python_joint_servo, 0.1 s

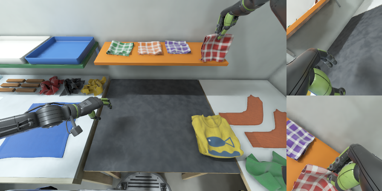R joints 103 42 -73 60 72 -77 18, 659 -337 407, 8 1 -100, 100 -2 8, 0, tips 15 31 124, 24 45 124, 5 46 125, -10 43 56, -22 42 51. L joints 72 81 -98 132 35 -23 42, 403 206 130, 24 -18 -95, -75 59 -30, 60, tips 15 -9 125, 23 -84 125, 6 -84 125, -10 -40 66, -22 -39 59. Torso joints 463. Base. Camera 101 2 609, 66 1 -75, 2 -100 0
right.servo_j([1.792, 0.729, -1.267, 1.048, 1.263, -1.350, 0.320])
right.gripper.move(0.000)
right.move_thumb(0.015, 0.031, 0.124)
right.move_index(0.024, 0.045, 0.124)
right.move_middle(0.005, 0.046, 0.125)
right.move_ring(-0.010, 0.043, 0.056)
right.move_little(-0.022, 0.042, 0.051)
left.servo_j([1.252, 1.411, -1.706, 2.298, 0.607, -0.409, 0.739])
left.gripper.move(0.060)
left.move_thumb(0.015, -0.009, 0.125)
left.move_index(0.023, -0.084, 0.125)
left.move_middle(0.006, -0.084, 0.125)
left.move_ring(-0.010, -0.040, 0.066)
left.move_little(-0.022, -0.039, 0.059)
torso.move(0.463)
base.move(0.000, 0.000, 0.000)

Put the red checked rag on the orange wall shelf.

right.servo_j([1.769, 0.712, -1.266, 1.020, 1.241, -1.299, 0.321])
right.move_thumb(0.017, 0.050, 0.118)
right.move_index(0.020, 0.038, 0.121)
right.move_middle(0.005, 0.037, 0.120)
left.move_index(0.024, -0.085, 0.125)
left.move_middle(0.006, -0.085, 0.125)
left.move_ring(-0.010, -0.041, 0.065)
left.move_little(-0.022, -0.039, 0.060)
